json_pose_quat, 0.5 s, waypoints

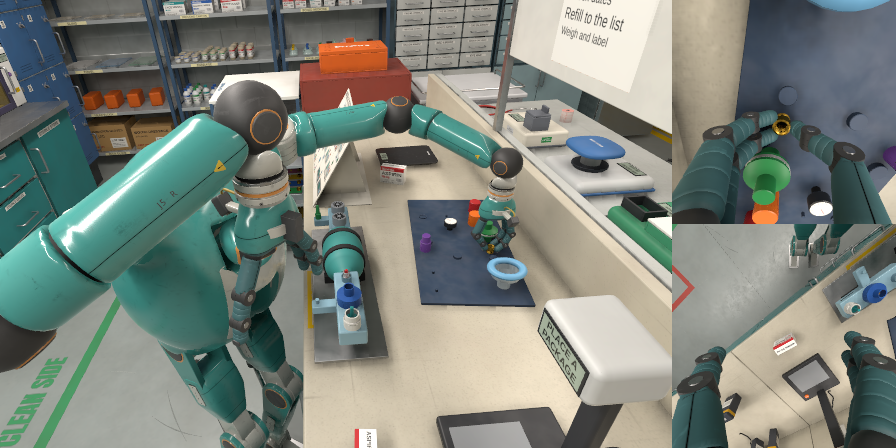R 384 -214 325, 0 0 -100, 0 100 0, 126, tips 0 -75 146, 12 74 147, -12 74 147. L 533 444 31, -1 0 -100, -78 -63 1, 12, tips 0 14 145, 12 -15 146, -12 -14 147. Base. Camera 671 -517 694, -45 71 -54, 86 51 -5
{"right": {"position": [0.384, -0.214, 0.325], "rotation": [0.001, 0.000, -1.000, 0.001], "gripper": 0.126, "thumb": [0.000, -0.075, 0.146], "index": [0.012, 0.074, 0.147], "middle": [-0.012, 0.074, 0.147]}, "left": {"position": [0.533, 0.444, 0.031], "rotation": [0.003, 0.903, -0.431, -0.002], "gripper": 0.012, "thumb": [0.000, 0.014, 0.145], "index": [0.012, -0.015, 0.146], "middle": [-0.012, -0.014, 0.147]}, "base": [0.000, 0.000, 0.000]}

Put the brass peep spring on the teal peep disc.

{"right": {"position": [0.384, -0.214, 0.324], "rotation": [0.000, -0.001, -1.000, -0.001]}, "left": {"position": [0.515, 0.390, 0.073], "gripper": 0.000, "thumb": [0.000, 0.009, 0.143], "index": [0.012, -0.012, 0.145], "middle": [-0.012, -0.009, 0.145]}}
